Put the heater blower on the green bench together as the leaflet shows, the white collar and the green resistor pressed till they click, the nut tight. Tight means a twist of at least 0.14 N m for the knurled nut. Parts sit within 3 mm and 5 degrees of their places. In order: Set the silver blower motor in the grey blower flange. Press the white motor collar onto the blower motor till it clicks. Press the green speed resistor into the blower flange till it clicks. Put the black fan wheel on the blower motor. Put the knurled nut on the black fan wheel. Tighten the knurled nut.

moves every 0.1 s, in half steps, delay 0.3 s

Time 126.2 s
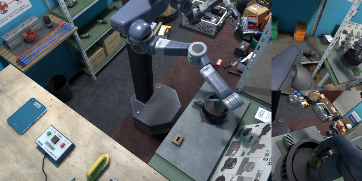C555 R588759400500600500514500599020t515530624i524564625m506566625r490540563l479539557e559700441 L622726515450557435421499561080t515501625i524406625m506406625r490460566l479461559e585759589

R498498500498594500500l500500498
R498500500500600500500e513472565
R498498500500600498500i499493498m500493497r500501498l500501498
R498498500498600500500e509478582
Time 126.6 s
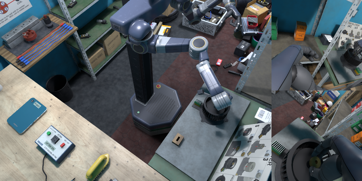C555 R588759400500600500560500580020t515530624i524564625m506566625r490540560l479540554e561697447 L622726515450557435421499561080t515501625i524406625m506406625r490460566l479461559e585758589

R498498500498602502500e504482590
R496498500500602500500r499501498l500501499e498484594
R496498498500602500500
R496498498500602500500e486498598
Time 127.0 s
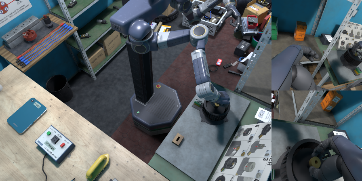C555 R588759400500600500599500516020t515530624i524564625m507566625r490541558l479541552e564692463 L622726515450557435421499561080t515501625i524406625m506406625r490460566l479461559e585758589

R496498498498592500500e483494581
R494498498498580502500e484494561
R494498498500572502500
R496498498498568500500
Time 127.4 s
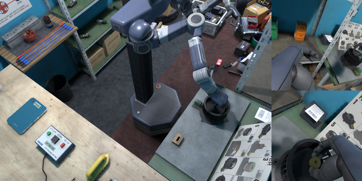C555 R588759400500600501582500443020t515530624i524564625m507566625r490542556l478542551e563689484 L622726515450557435421499561080t515501625i524406625m506406625r490460566l479461559e586759589

R496498498498568500500
R496498498500568500500
R496498498500572500500e498594510
R496498498500580500500e498616490
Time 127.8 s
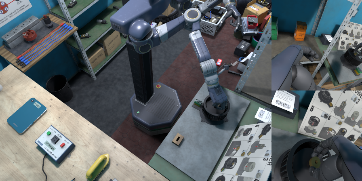C555 R588759400500600500541500409020t515530624i524564625m507566625r490542556l478542551e560691496 L622726515450557435421499561080t515501625i524406625m506406625r490460566l479461559e585758589

R496498500500588500500
R496500500500596500500
R494498500500596500500
R494498498502586500500e523488423
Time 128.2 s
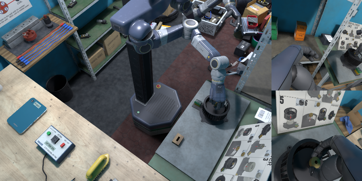C555 R589759400500600500486500401020t515529624i524564625m507566625r490542556l478542551e559710499 L622726515450557435421499561080t515501625i524406625m506406625r490460566l479461559e586759589

R494498498502568498500
R494498500502550498500e514476447
R494498500502532500500
hold
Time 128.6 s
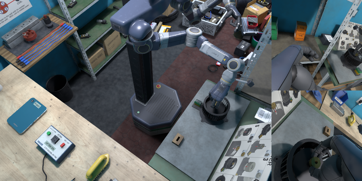C555 R589759400500600499428499431020t515529624i524564625m507566625r490542556l478542551e562714486 L622726515450557435421499561080t515501625i524406625m506406625r490460566l479461559e585759589

R494498500502504498500
hold
hold
R496498502502494500500t500508498i499497499m500496499r500501500
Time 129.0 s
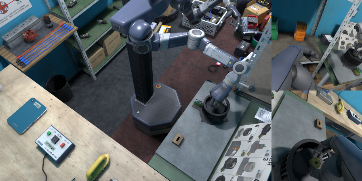C555 R588759400499600499416499446020t515529624i524563625m507566625r490542556l478542551e564711479 L622726515450557435421499561080t515501625i524406625m506406625r490460566l479461559e585759589

R496498502502486500500t500501500i500499500m500499500r500501500
R496498500502466498500t500499500i500501500m500501500r500499500e495500532
R496498500502446498500t500498500i500503500m500503500r500499500
R496500502500426500500t499497500i500504500m500505500e483508565
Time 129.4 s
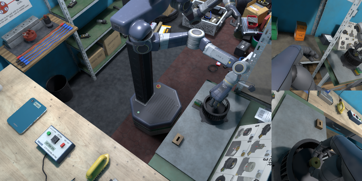C555 R588759400499600499417499444021t515529624i524564625m507566625r490542556l478542551e564711479 L622726515450557435421499561080t515501625i524406625m506406625r490460566l479461559e585759589

R496500502500412500500m500503500
R496500502500406500500i500502500e482484561
R498498500500408500500i500502500r500499502l500499501
R498498500500416500500t500499500i500502500m500501500r500499506l500499503
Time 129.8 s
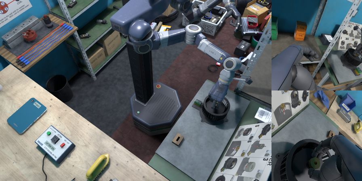C555 R588759400500600500450500413029t515524624i524567625m507569625r490541556l478542551e561712490 L622726515450557435421499561080t515501625i524406625m506406625r490460566l479461559e585759589

R496500500498424498500i500502500l500499503
R496500500498428498500l501498506
R496498500500428500500r500500502l501499503
R496498500500426500500r500500502l500500503e513472464
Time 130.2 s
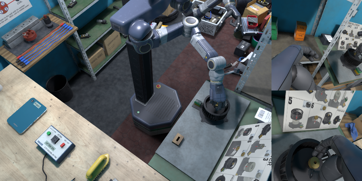C555 R588759400499600501514501401031t515524624i524569625m507570625r490540560l478541553e559706499 L622726515450557435421499561080t515501625i524406625m506406625r490460566l479461559e586759589

R498500500500422500500r500500502l500500502
R498500500500414500500r500500502
R498500500500406498500r500500502e521496419
R496500500500402498500l501500501e518496403 Le498500500
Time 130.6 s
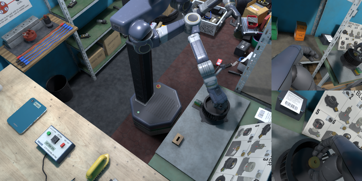C555 R588759400499600500564501423032t515523624i524570625m507571625r490540564l478540558e561697495 L622726515450557435421499561080t515501625i524406625m506406625r490460566l479461559e586759589

R496500500500400500500
R496500500502400500500e504508396
R496498500502400500500
R496500500502398500500e492512408
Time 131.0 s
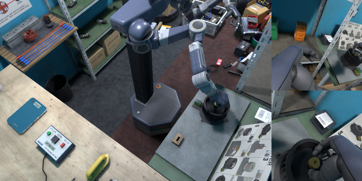C555 R588759400500600499598500483032t515523624i524570625m507571625r490540566l479539559e564696479 L622727515450557435421499561080t515501625i524406625m506406625r490460566l479461559e585758589

R494500502502398502500
R494498502502400500500
R494500502502406500500e485510433
R496502500500418500500
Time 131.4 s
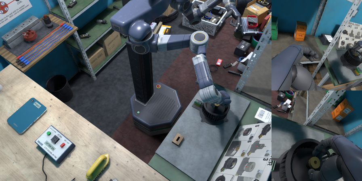C555 R588759400500600500583500556032t515523624i524570625m507571625r490540566l479539560e564698459 L622726515450557435421499561080t515501625i524406625m506406625r490460566l479461559e586759589

R498500500500434500500e488500457
R496500500500456500500
R498496500500474498500e493488482 Le502498500
R496498502500488500500
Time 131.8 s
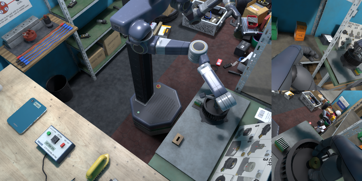C555 R588759400500600500530500595032t515523624i524570625m507571625r490540566l479539560e561701445 L622726515450557435421499561080t515501625i524406625m506406625r490460566l479461559e585759589

hold
R498500500
R498500500
Rt500505500i500496500m499496500
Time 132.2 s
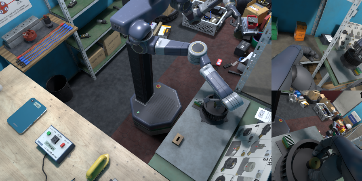C555 R588759400500600500513500599032t515523624i524570625m507571625r490540566l479539560e559700441 L622726515450557435421499561080t515501625i524406625m506406625r490460566l479461559e585759589

Ri500491500
Rt500505500i500497500m500496500
Rt500501500i500496500m500496500
Rt500499500i500501500m500496500
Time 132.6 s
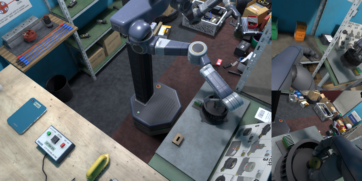C555 R588759400500600500513500599028t515526624i524568625m506569625r490540566l479539560e559700441 L622726515450557435421499561080t515501625i524406625m506406625r490460566l479461559e585759589

Rt500502499m500500499
Rt501508498i499498499m500499499r500500499l500500499
Rt501514497i499495499m500496498r500500497l500500497
R496500500500506500500
R496500502500522500500m500495498r500500497l501500497
R498498502500544500500m500494498r500500497l501501498
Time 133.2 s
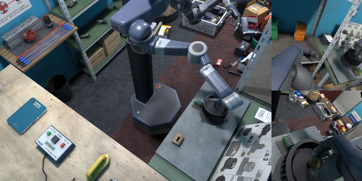C555 R588759400500600500514500599023t515527624i524565625m506566625r490540566l479539559e559700441 L622726515450557435421499561080t515501625i524406625m506406625r490460566l479461559e585759589

R498498502500570500500t502511497l501501498e511478532
R498500500500588498500i499495499r500500497l500500498
R498500500500596498500t502513496i499494498m499493498l500500498
R498498500500600500500r500501497l500500498e513476571
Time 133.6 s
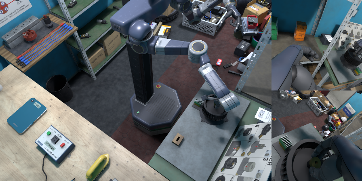C555 R588759400500600500525500597021t514529624i524564625m506566625r490540562l479539556e560699444 L622726515450557435421499561080t515501625i524406625m506406625r490460566l479461559e585759589

R498498500500602500500l500501498e509470574
R498498500498602500500r500501498
R496498500498600502500e502488594
R496498500500600502500e496490596
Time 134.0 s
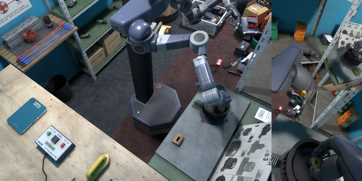C555 R588759400500600500580500560020t515530624i524564625m506566625r490540559l479540553e563693456 L622726515450557435421499561080t515501625i524406625m506406625r490460566l479461559e585758589

R496500500500602500500r500501499l500501499
R496498498498598500500e484502591
R494498498498586500500e481488571
R494500500500576502500t501512497r499501499
